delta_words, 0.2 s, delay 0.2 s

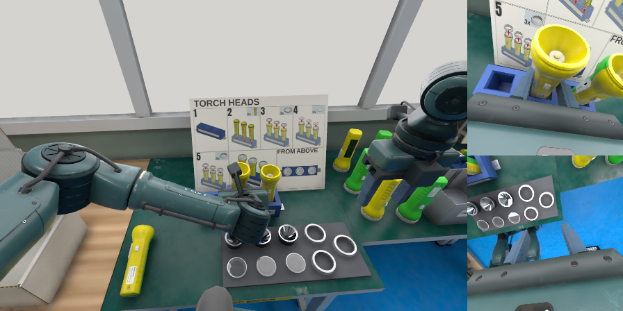R 276 322 262, 0 100 0, 100 0 8, 58. L 14 456 400, -7 53 84, 100 1 8, 40. Base. Head -4 40. Camera 550, 0 64 77, 100 0 0

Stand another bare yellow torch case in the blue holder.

R right 0 L down 12 tipaway 0 close 10 B500500500 E501500
